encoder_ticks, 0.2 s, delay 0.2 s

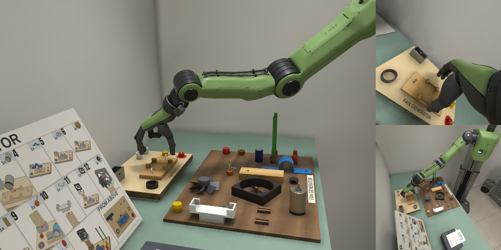R joints 32 35 59 -70 34, 559 -557 87, -15 -12 -98, 63 -77 0, 77, tips 15 0 125, 23 93 125, 7 93 125, -10 40 66. Torso joints 811. Base. Camera 1036 293 428, -55 -79 -27, -82 58 -3
2410,2444,2717,1256,2432,77,15,0,125,23,93,125,7,93,125,-10,40,66,811,0,0,2048

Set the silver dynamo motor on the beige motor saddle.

2420,2450,2751,1212,2423,56,15,10,125,23,82,125,7,81,126,-10,40,66,811,0,0,2048
